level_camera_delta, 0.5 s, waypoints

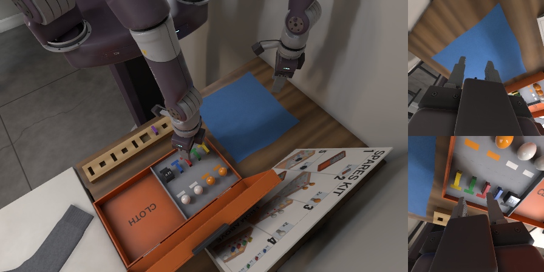R -43 636 305, 0 100 0, -34 0 -94, 44. L 232 576 506, 0 100 0, -20 0 -98, 44. Base. Camera 710, 0 88 48, 100 0 0

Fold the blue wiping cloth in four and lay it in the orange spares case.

R558494568500434500500 L520537525500436500500 B500500500
